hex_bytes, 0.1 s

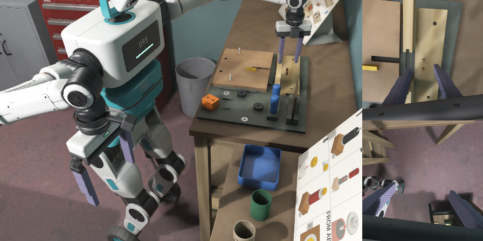R -206 606 512, 0 100 0, -49 0 -87, 128. L 397 765 1245, 0 100 0, 100 0 -6, 54. Base. Camera 1707, -5 65 76, 100 7 0

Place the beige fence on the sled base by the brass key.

8008008008008008000007FB82A84B80680288F589800800800
